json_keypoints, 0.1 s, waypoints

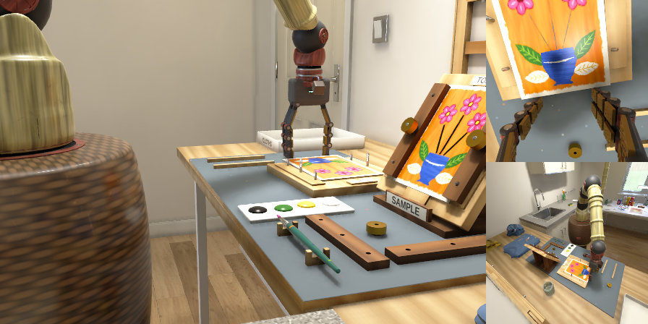R 718 202 53, 3 4 -100, -92 38 -1, 84. Base. Camera -35 -666 270, 53 82 -21, 84 -54 -1
{"arm": {"points": [715.1, 198.0, 172.8, 766.1, 182.6, 53.4, 670.4, 222.2, 52.4]}, "base": [0.0, 0.0, 0.000]}

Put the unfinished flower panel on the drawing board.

{"arm": {"points": [712.3, 183.5, 173.1, 762.1, 168.6, 53.2, 666.4, 208.1, 53.3]}, "base": [0.1, -0.5, 0.000]}
